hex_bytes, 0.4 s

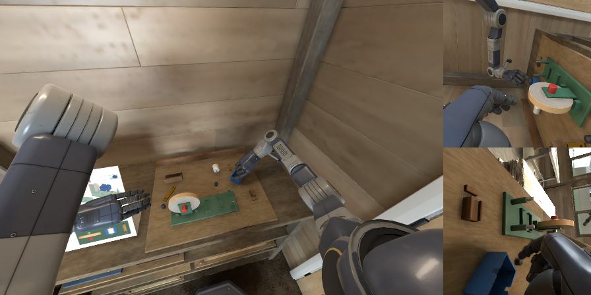R 91 601 489, -50 82 28, -50 0 -87, 57, tips 15 -3 124, 15 96 125, 7 43 74, -10 41 65, -22 39 59. L -295 458 230, 9 71 70, -98 19 -6, 96, tips 15 12 123, 21 -106 124, 4 -106 125, -13 -107 122, -28 -104 102. Base. Camera 1513, 0 66 75, 100 0 0

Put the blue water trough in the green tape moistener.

86C8118B880B7EC7EF672800800800800800800800800800800800800800800800800800800800800800000800800800800800800800800800800800800800800800800800800
